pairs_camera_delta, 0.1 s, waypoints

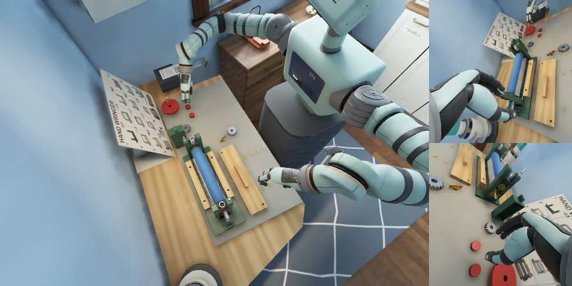R -119 -219 954, 6 45 89, -23 87 -43, 38, tips 12 14 105, 18 64 105, 3 65 105. L 171 111 561, 5 45 89, 96 22 -17, 41, tips 13 -12 105, 18 -66 106, 3 -65 105. Base. Camera 875, -6 -45 -89

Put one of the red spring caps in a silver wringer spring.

R: position x=-23 y=+10 z=+88 rotation rx=+0.7 ry=+2.5 rz=+5.9 grip=+1 thumb thumb_x=+0 thumb_y=+0 thumb_z=+0 index index_x=+0 index_y=-1 index_z=+0 middle middle_x=+0 middle_y=+0 middle_z=+0 | L: position x=+0 y=+0 z=+0 rotation rx=-0.1 ry=+0.0 rz=+0.0 grip=+1 thumb thumb_x=+0 thumb_y=+0 thumb_z=+0 index index_x=+0 index_y=-1 index_z=+0 middle middle_x=+0 middle_y=+0 middle_z=+0 | base forward=+0 left=+0 turn_left=-0.1
